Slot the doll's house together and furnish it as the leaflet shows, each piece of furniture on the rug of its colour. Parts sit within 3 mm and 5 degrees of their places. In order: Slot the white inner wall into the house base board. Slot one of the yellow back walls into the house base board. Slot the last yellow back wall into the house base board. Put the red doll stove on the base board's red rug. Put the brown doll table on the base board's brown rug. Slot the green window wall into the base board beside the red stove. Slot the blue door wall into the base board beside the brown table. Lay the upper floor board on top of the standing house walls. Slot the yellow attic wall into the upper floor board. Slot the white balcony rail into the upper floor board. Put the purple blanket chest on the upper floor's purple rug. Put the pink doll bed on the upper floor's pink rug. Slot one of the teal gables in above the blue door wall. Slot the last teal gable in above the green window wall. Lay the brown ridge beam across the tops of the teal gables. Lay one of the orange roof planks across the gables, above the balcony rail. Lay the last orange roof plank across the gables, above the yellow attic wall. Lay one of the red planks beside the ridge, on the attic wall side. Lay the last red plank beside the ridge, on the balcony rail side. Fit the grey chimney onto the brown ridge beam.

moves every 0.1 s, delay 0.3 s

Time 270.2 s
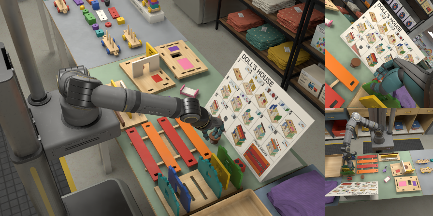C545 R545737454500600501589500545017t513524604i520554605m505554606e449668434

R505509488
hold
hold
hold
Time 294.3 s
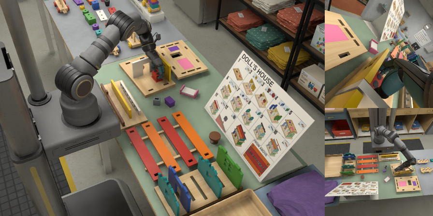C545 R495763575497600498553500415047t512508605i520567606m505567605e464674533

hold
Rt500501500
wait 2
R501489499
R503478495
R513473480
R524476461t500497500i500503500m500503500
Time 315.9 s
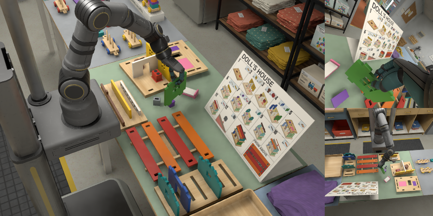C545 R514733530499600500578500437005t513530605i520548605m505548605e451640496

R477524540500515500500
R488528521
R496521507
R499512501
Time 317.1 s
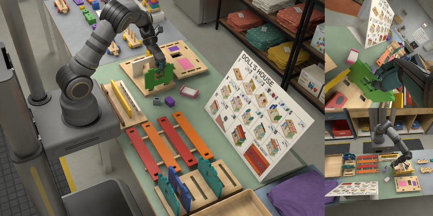C545 R498743558499600500551500414005t513530605i520548605m505548605e463655515

hold
hold
hold
R499502502
R498504505500499500500
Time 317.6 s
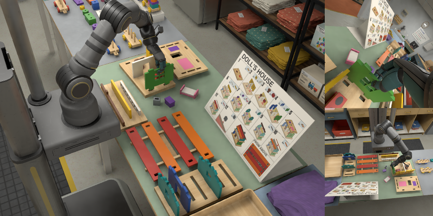C545 R498743558499600500551500414005t513530605i520548605m505548605e463654515

R497506507499498500500
R497505506
R498504504
R499502502500499500500
hold
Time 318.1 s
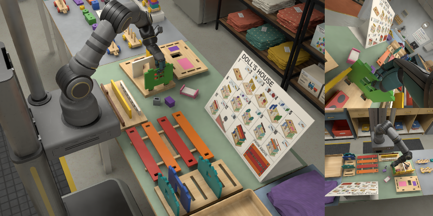C545 R498744559499600500552500414005t513530605i520548605m505548605e464655516

hold
hold
hold
R501500499
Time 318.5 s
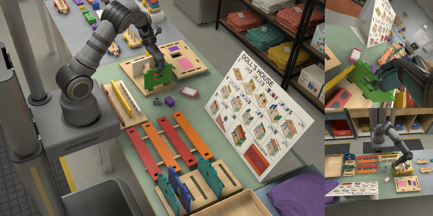C545 R497745560499600499553500415005t513530605i520548605m505548605e464656517

R501502499
R501504499
R500504500
hold
hold
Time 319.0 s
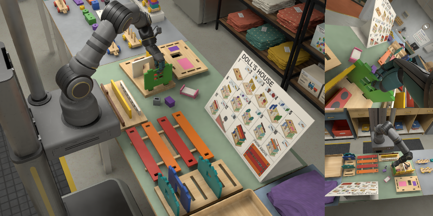C545 R497745560499600499553500415005t513530605i520548605m505548605e464656517

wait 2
R501500499t499507498
R501502499
R501504499
R501505499
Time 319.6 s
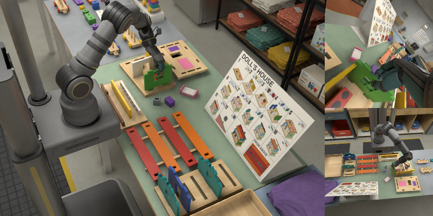C545 R497746560499600499553500415005t513530605i520548605m505548605e464657518

R500505499
R500505499e505504500
R500504500
hold
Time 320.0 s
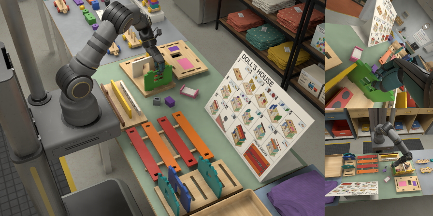C545 R497748560499600499553500415005t512530605i520548605m505548605e464657518

hold
hold
hold
Rt500503499i500498499m500498499
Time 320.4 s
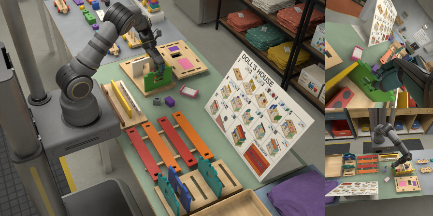C545 R497749560499600499553500415005t512530605i520548605m505548605e466658518

Rt500501500i500499500m500499500
Rt500499500i500501500m500501500
R501500499t500498500i500502500m500502500
Rt500498500i500503500m500503500
Rt500497500i500503500m500503500
Rt500497500i500504500m500505500
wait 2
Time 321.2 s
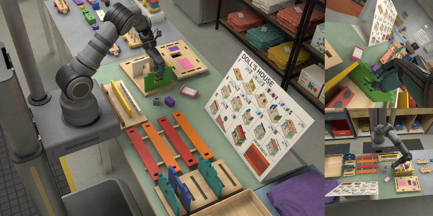C545 R497749560499600499553500415009t512528605i520550605m505549605e466659518

Ri500501500
hold
hold
R500488499
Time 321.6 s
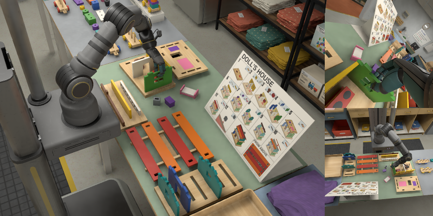C545 R497749560499600499553500415017t512525605i520554605m505554605e466659518

R501476496500499500500
R507465482500495500500
R514462465500489500500
R522467446500483500500
R526476432500479500500
R529486424500477500500
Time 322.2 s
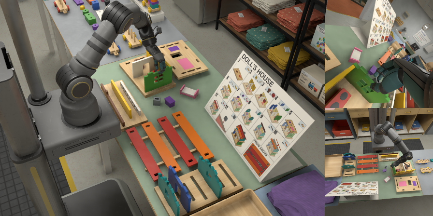C545 R498744559500600499554500416017t512525605i520554605m505554605e464655515

R529492420499477500500
R529496419499476500500
R528497418500476500500
R525497418500475500500
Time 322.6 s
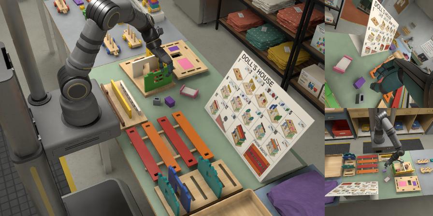C545 R506735540500600500571500429017t512525605i520554605m505554605e454642500

R522497418500475500500
R517497421500476500500
R513497425500477500500
R509497436500481499500
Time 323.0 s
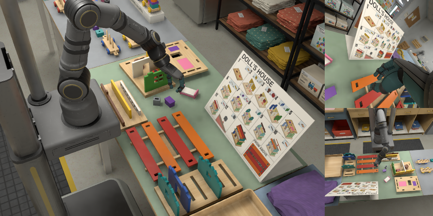C545 R516734510499600500589501454017t512525605i520554605m505554605e438636490

R507497451500485498500
R505497463499489498500
R504498469499491499500
R503498471499492500500
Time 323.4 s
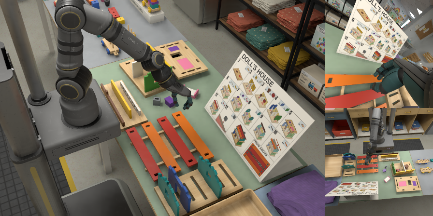C545 R519733487498600501597502476017t512525605i520554605m505554605e434635486

R502498471499492500500
R501498469499491500500
R501499463499489500500
R500499458500487499500
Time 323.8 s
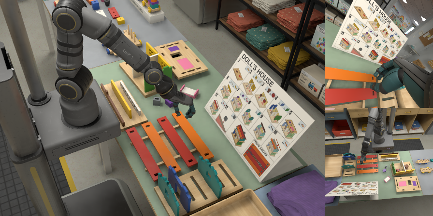C545 R520733477499600500599501486017t512525605i520554605m505554605e435635485

R500498453500485499500
R498497443500482499500
R496497432500479499500
R493499422500477499500
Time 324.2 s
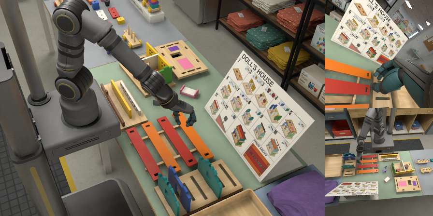C545 R520732465499600500600501498017t512525605i520554605m505554605e438636482

R492501417500476500500
R491508419500477500500
R491516425500479500500
R492523444500484500500
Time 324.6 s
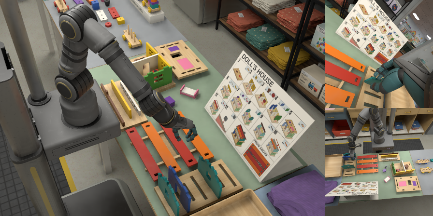C545 R519732447500600501599500517017t512525605i520554605m505554605e443638475

R495526464499489500500
R498520483
R500512493
hold
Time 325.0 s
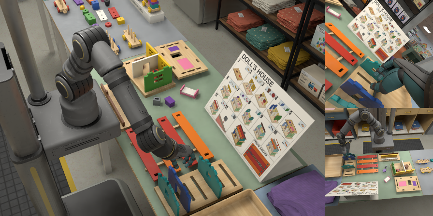C545 R516737421500600501591500542017t512525605i520554605m505554605e454648458

R500501500500500500500
hold
hold
R501508501
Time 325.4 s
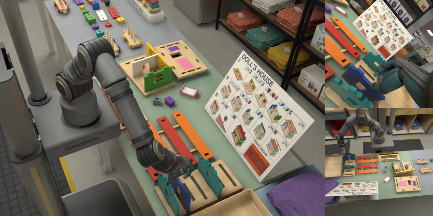C545 R516741418500600500589500545017t512525605i520554605m505554605e456650455

R501517501
R501524501e503509489
R500524501
R500517501
hold
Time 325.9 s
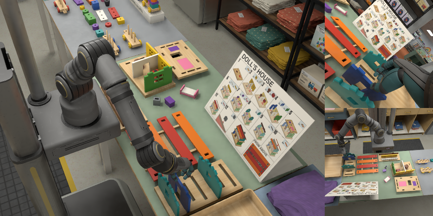C545 R516744418500600500589500545017t512525605i520554605m505554605e457652454

hold
Rt500504500i500497500m500497500
Rt500506500i500495500m500495500
Rt500506500i500495500m500495500
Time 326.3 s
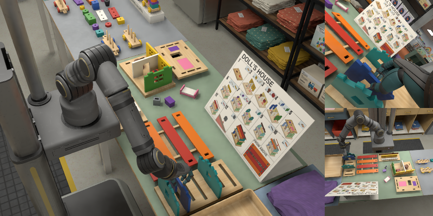C545 R516749418500600500589500545017t512525605i520554605m505554605e457653452

Rt500506500i500495500m500494500
Rt500506500i500495500m500494500
Rt501503499i500499499m500499499
Rt501507497i499498499m500498498
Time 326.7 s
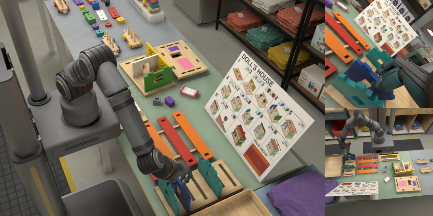C545 R516749418500600500589500545007t512530605i520550605m505550606e457653452

Rt501508497
Ri499496499m500496499
Ri499495499
hold
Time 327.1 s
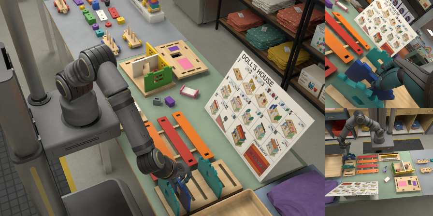C545 R516749418500600500589500545006t513530605i520549605m505549606e457653452

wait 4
R500500502
hold
hold
hold
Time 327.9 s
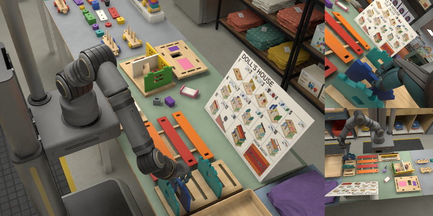C545 R516749418500600500589500545005t512531605i520548606m506548606e457653452

R501492501
R501482501
R501469500
R500457501
R499442504500499500500
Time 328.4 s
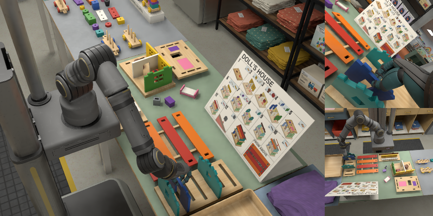C545 R516749418500600500589500545005t512531605i520548606m506548606e457653452

R498433511500497500500
R492442532500492500500
R487460555500487500500
R482478573501483500500
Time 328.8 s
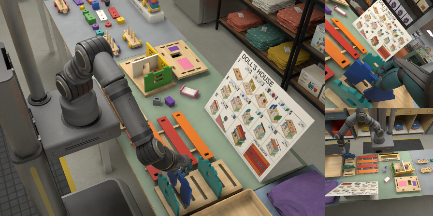C545 R516737419500600500589500545005t512531605i520548606m506548606e454648457

R480488581501481500500
R479493584501480500500
R479495585500479501500
R478496586500479501500
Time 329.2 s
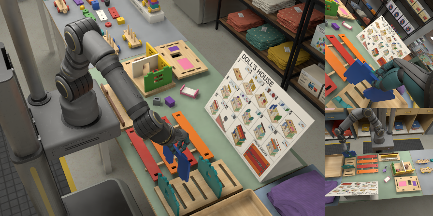C545 R512721432500600500584500555005t512531605i520548606m506548606e445640468

R478496586500479501500
R478496586500479500500
R478496585501479500500
R478496585501479500500
